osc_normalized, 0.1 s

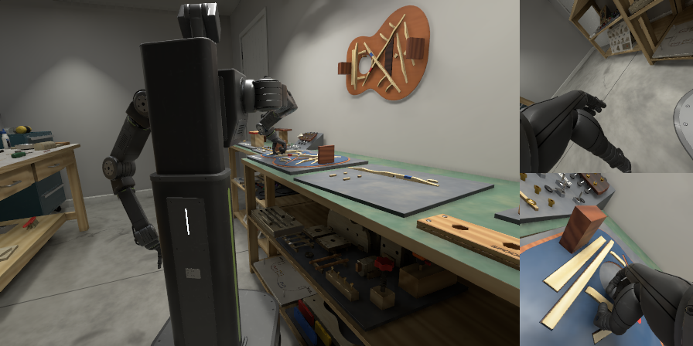R 681 -181 806, 0 0 -100, 53 -85 0, 9, tips 14 24 91, 15 55 92, 5 36 62, -8 34 55, -18 33 50. L 128 289 435, 6 5 -100, -98 -21 -7, 81, tips 13 10 103, 18 -89 104, 3 -90 105, -11 -90 102, -24 -88 86. Base. Camera -816 -339 1035, 96 18 -22, 17 -98 -5

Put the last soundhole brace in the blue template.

[-0.072, -0.069, 0.087, -0.002, -0.001, 0.112, 0.77, 0.000, 0.000, 0.000, -0.001, -0.009, -0.001, 0.000, 0.000, 0.000, 0.000, 0.000, 0.000, 0.000, 0.000, 0.000, 0.000, 0.000, 0.000, 0.000, 0.000, 0.000, -1.00, 0.000, 0.000, 0.000, 0.000, 0.000, 0.000, 0.000, 0.000, 0.000, 0.000, 0.000, 0.000, 0.000, 0.000, 0.000, 0.000, 0.000, 0.000]
